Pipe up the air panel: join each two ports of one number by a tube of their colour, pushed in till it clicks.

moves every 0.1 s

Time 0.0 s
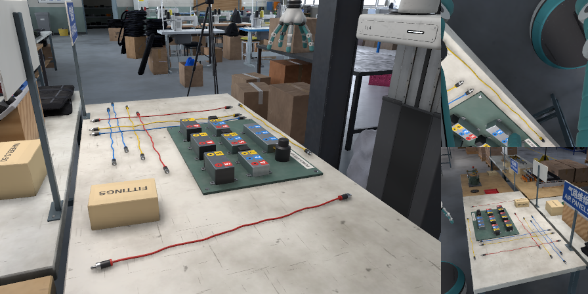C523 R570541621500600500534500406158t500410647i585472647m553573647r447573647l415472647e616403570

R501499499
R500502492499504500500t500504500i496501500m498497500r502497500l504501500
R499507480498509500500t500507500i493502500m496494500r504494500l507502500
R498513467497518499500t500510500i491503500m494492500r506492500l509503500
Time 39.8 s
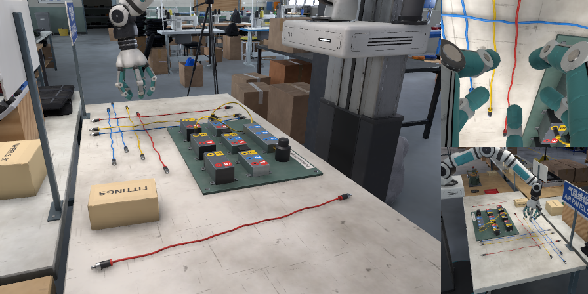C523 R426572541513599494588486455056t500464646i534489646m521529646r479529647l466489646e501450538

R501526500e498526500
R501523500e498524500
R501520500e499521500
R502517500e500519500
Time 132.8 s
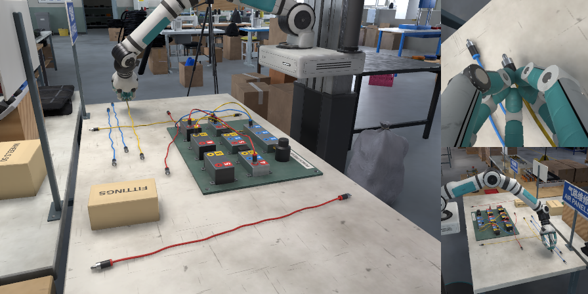C523 R395591610478577560525564428008t500488647i512496647m507509647r493509647l489496648e489482589

R501497501r506496496
R501486501498502502500
R501471501496505504500
R502454500494510508500m494497497r507496496
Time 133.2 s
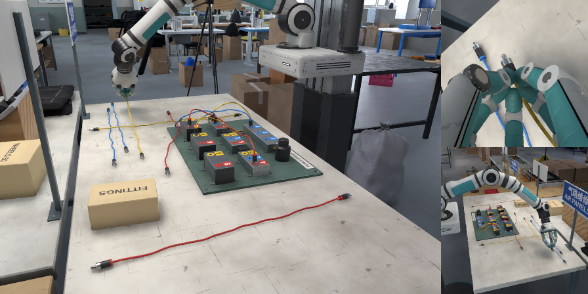C523 R395585610478578559521563425007t500488647i512496647m507509647r493509647l489496648e491477590

R505444497491514511500
R514446487488517513500
R525456475486520514500
R535473463485522515500
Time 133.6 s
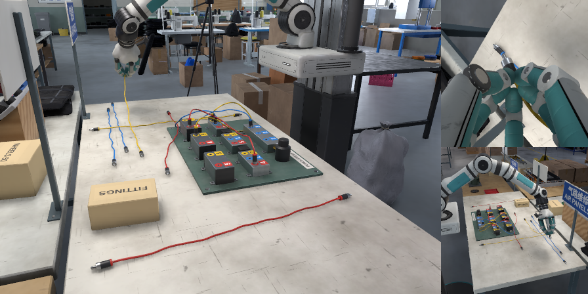C523 R401563604476583551489549414007t500488647i512496647m507509647r493509647l489496648e502459591

R541489457485524515500
R542497455484525514500m493496497r508496496
R542499455482526513500
R542500456481527513500
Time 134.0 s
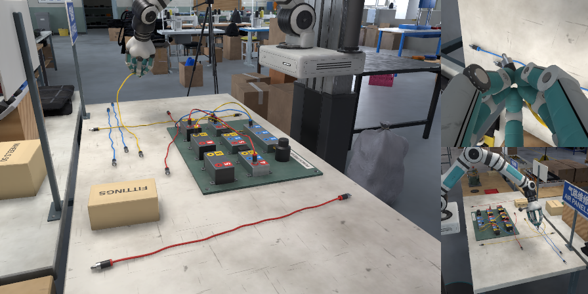C523 R419560584474589538448520417007t500488647i512496647m507509647r493509647l489496648e515446587

R542500457481528512500m493497496
R542500456481528510500
R542500456481528509500r508496495
R543500455482528508500
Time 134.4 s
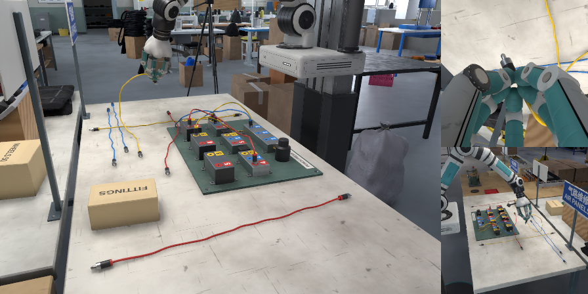C523 R438560564472593524417489446006t500488647i512496647m507508647r493509647l489496648e528438585

R543500455482527507500r508496495
R542503455482525506500
R541509457484523504500
R534524465486520503500r509496496
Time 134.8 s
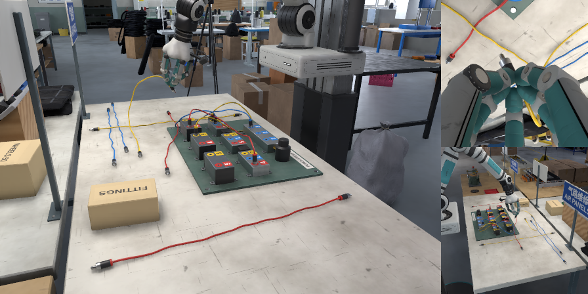C523 R457562544470595511405471487006t500488647i512496647m507508646r493509646l489496648e537434582

R524538475487517502500
R514539486490512501500
R505530496494507500500
R502515501497504500500m492498497
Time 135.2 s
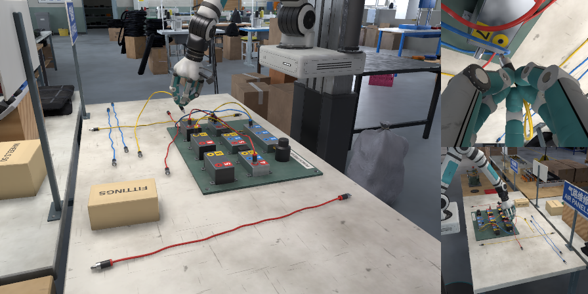C523 R463577536469595504405469510006t500488647i512496647m507508646r494508647l489496648e533439576

R501504502
hold
R501499501
Rm492498496
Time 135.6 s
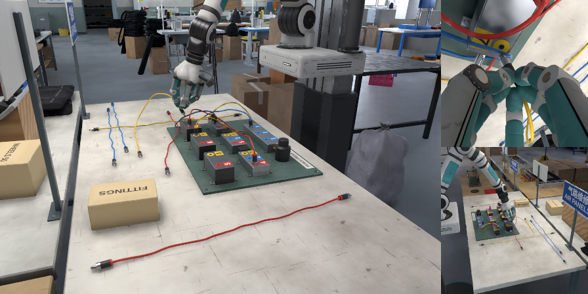C523 R464578537469595504406469511006t500488647i512496647m507508647r494509647l488496648e532439575

hold
hold
hold
Rm491498497
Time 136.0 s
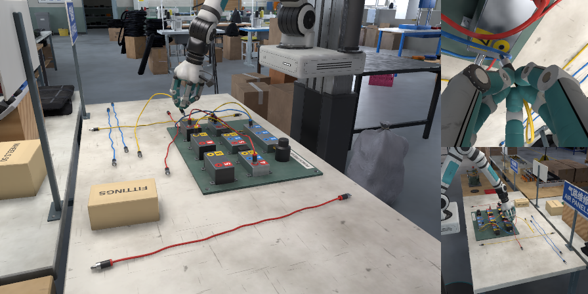C523 R464578537469595504406469511006t500488647i512496647m507508647r494509647l488496648e532439575

hold
Rm491498496
R502502498
R503504496m491498496
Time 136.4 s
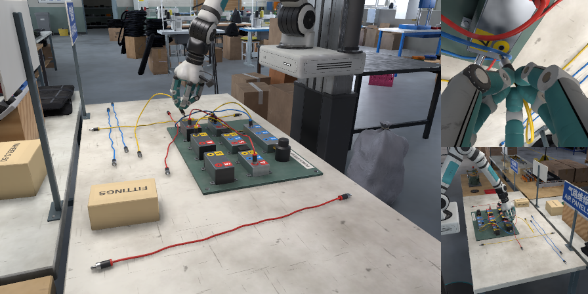C523 R464579536469595504406469511006t500488647i512496647m507508647r494509647l488496648e532439575

R502505497
R500504501r508496495
R498502503
R498502503
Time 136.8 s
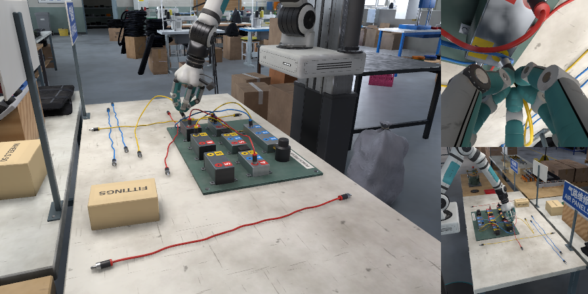C523 R464581535469595504406469511006t500488647i512496647m507508647r494509647l488496648e531441574

R499502503
R499502503
R500502502r509496495
R501502502m490498496
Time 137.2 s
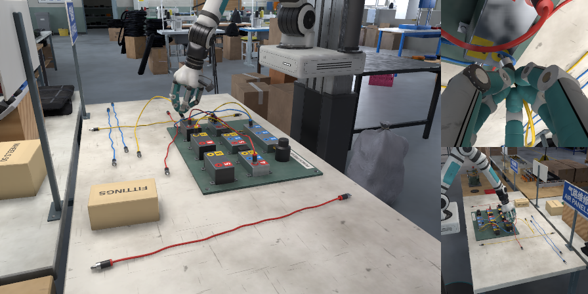C523 R463582536469595504406469511006t500488647i512496647m506509647r493509647l488496648e530441573

R504501501
R507500501
R506499501
Rr509495495
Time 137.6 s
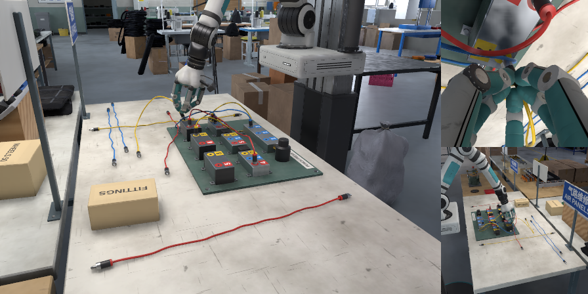C523 R465582536469595504406469511007t500488647i512496647m506509647r493509647l488496648e531441573

Rm491497496
hold
R502501502m491497496r509494495
R502501502500500498500
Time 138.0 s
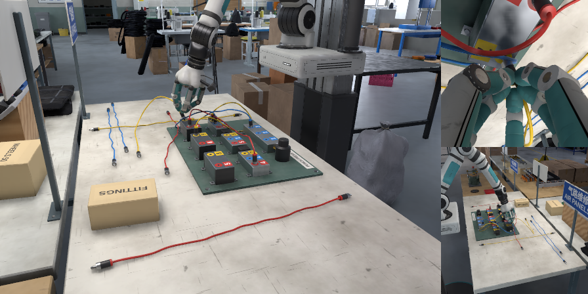C523 R465582536469595504406469511007t500488647i512496647m506509647r493509647l488496648e531441573

R503500501500500496500
R503500501499500494500
R504500502499500493500r510494494
R504500502499500493500
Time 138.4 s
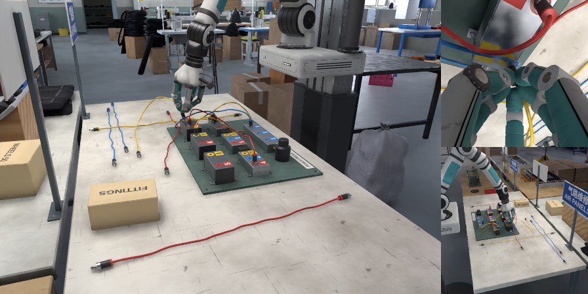C523 R466581536476597503404476511007t500488647i512496647m506509647r494509647l488496648e530441574

R504500502499500493500m491497495
R504501501499500494500
R503501501499500495500
R503503502500500496500
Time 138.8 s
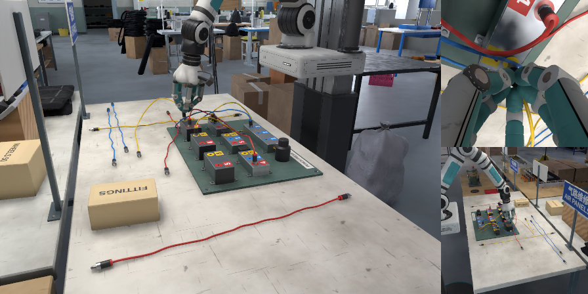C523 R467581536484599501402484511006t500488647i512496647m507508646r494509646l488496648e529441575

R502506502500500498500
R502507502r509494495
R503508503m490498496
R503510503
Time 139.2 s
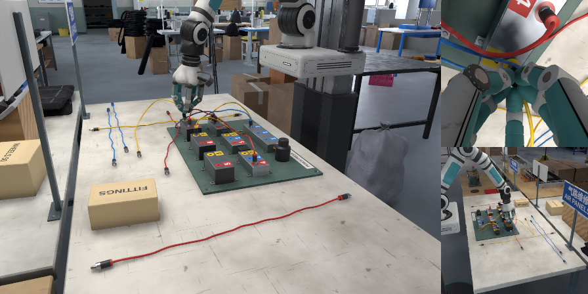C523 R467582536485599501402485511006t500488647i512496647m507508646r494508646l488496648e528442574

R503512503
R504514503m490499497r509495496
R503512503
R504512504
